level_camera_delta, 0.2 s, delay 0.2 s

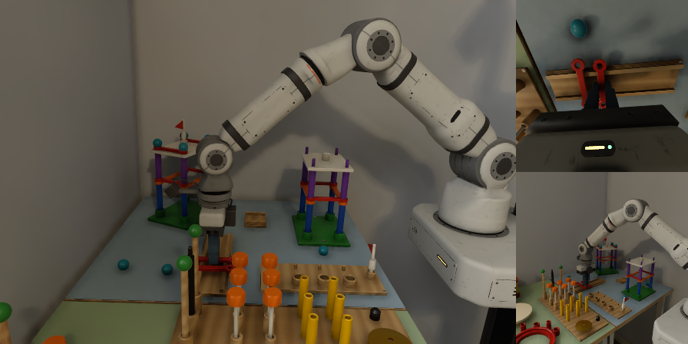R -78 412 721, 0 100 0, -1 0 100, 11. Camera 433, 1 29 96, 100 -4 0

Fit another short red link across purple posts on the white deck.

R510449510500500500489
